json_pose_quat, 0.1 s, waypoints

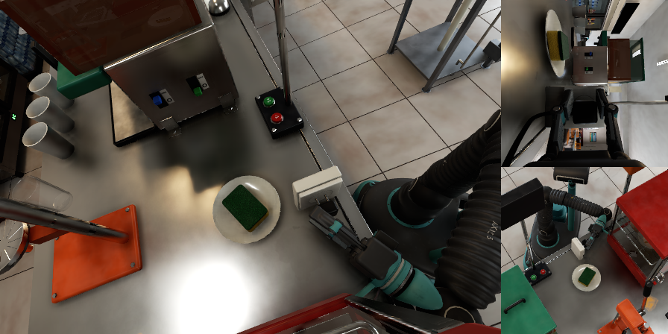R 353 335 1036, 96 -28 1, 0 4 100, 39. Camera 334 451 1521, 35 -30 -89, -88 -43 -20
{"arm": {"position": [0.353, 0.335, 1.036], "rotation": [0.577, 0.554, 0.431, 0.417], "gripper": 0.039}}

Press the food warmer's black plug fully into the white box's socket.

{"arm": {"position": [0.354, 0.335, 1.037], "rotation": [0.575, 0.550, 0.435, 0.422], "gripper": 0.030}}
